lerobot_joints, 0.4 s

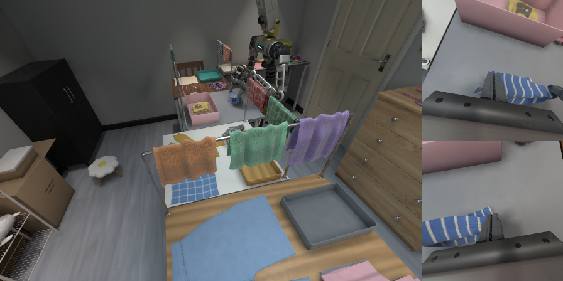R joints 1 17 -45 129 -6 -94 40, 336 -75 878, 48 7 -87, 13 -99 -1, 2. L joints 2 29 -54 138 -13 -96 60, 318 109 903, 60 1 -80, 5 -100 3, 2. Torso joints 485. Base. Camera 802 1453 1583, -12 -76 -64, -98 21 -6
{"right_j1.pos": 0.8, "right_j2.pos": 17.2, "right_j3.pos": -44.6, "right_j4.pos": 128.7, "right_j5.pos": -5.5, "right_j6.pos": -94.3, "right_j7.pos": 39.6, "right_grip.pos": 2, "left_j1.pos": 2.2, "left_j2.pos": 28.5, "left_j3.pos": -53.5, "left_j4.pos": 137.7, "left_j5.pos": -13.3, "left_j6.pos": -95.7, "left_j7.pos": 59.6, "left_grip.pos": 2, "t1.pos": 484.9, "forward.pos": 0.0, "left.pos": 0.0, "turn_left.pos": 0.0}

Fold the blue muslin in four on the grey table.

{"right_j1.pos": 6.0, "right_j2.pos": 15.1, "right_j3.pos": -42.8, "right_j4.pos": 119.9, "right_j5.pos": 4.8, "right_j6.pos": -93.8, "right_j7.pos": 32.8, "right_grip.pos": 2, "left_j1.pos": 1.9, "left_j2.pos": 27.9, "left_j3.pos": -52.0, "left_j4.pos": 136.9, "left_j5.pos": -12.6, "left_j6.pos": -95.9, "left_j7.pos": 60.9, "left_grip.pos": 3, "t1.pos": 485.0, "forward.pos": 0.1, "left.pos": 0.0, "turn_left.pos": 0.0}
